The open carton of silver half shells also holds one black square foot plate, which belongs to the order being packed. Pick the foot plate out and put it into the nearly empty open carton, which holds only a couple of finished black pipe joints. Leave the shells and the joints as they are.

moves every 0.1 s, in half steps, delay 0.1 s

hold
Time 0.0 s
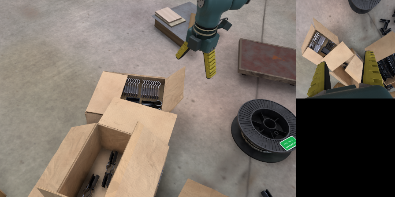C550 R541636392500600500571500430092e539587467

R500496500
R500484500e500484500
R500476500e500472500
R500478500e500474500
hold
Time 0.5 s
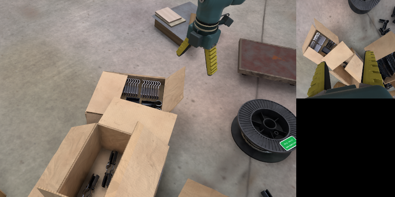C550 R541632392500600500571500430092e539583467

hold
hold
hold
B501500500
B507500500
B517500500
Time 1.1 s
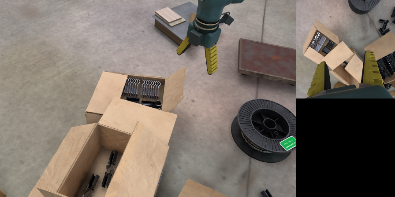C550 R541632392500600500572500430092e538583466

B529500500
B540500500
B549500500
B556500500
B561500500
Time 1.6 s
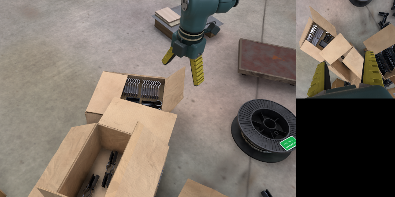C550 R524632375500600500571500430092e522583449

B563501500
B564501500
B562500500
B558500500
B551500500
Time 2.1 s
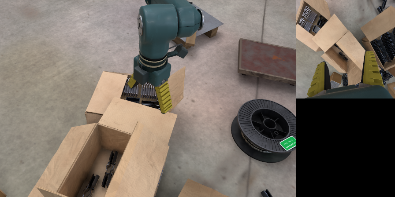C550 R500632350500600500571500430092e498583424

B544500500
B535500500
B524500500
B512500500
hold
